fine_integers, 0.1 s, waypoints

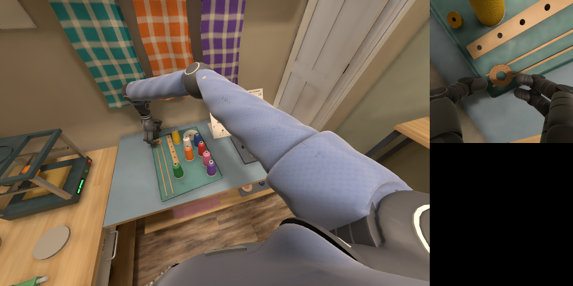R 934 143 53, 0 0 -100, -90 44 0, 51, tips 0 -37 161, 15 36 162, -15 36 162. Base. Camera 135 -27 761, 65 -21 -73, -31 -95 0
93392,14278,5277,16555,-26671,51,5068,0,-3734,16059,1517,3586,16245,-1517,3582,16213,0,0,0

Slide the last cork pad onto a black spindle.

93463,14209,4134,16556,-26667,55,5065,0,-3661,16053,1517,3577,16255,-1517,3574,16222,45,-46,1
